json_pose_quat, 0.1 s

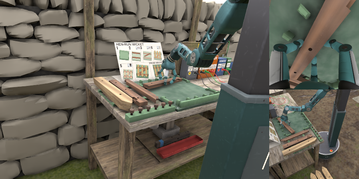R 606 65 26, -1 4 -100, -80 -60 -1, 63, tips 0 -42 152, 33 19 151, -34 19 151. Base. Camera -528 431 388, 93 -12 -35, -11 -99 6
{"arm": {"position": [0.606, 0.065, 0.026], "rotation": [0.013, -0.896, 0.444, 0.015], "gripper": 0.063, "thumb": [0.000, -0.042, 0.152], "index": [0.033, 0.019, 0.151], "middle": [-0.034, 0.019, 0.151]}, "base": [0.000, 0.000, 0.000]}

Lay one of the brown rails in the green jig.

{"arm": {"position": [0.607, 0.066, 0.032], "gripper": 0.047, "thumb": [0.000, -0.030, 0.150], "index": [0.024, 0.014, 0.149], "middle": [-0.026, 0.013, 0.150]}}
